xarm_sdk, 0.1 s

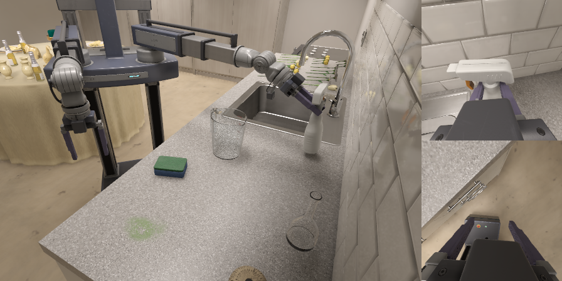R 611 -89 53, 0 0 -100, 0 -100 0, 80. L 736 635 175, 68 55 -48, 62 -78 0, 32. Camera 1315 77 519, -79 26 -55, 30 95 2
right.set_servo_cartesian([611.0, -88.9, 52.8, 179.9, 0.1, 0.0])
right.set_gripper_position(850)
left.set_servo_cartesian([736.2, 635.4, 175.2, -179.9, -61.1, 38.5])
left.set_gripper_position(345)

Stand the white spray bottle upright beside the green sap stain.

right.set_servo_cartesian([610.8, -89.1, 52.9, 180.0, 0.0, 0.0])
left.set_servo_cartesian([737.1, 627.0, 176.5, -179.9, -61.0, 38.0])
left.set_gripper_position(261)
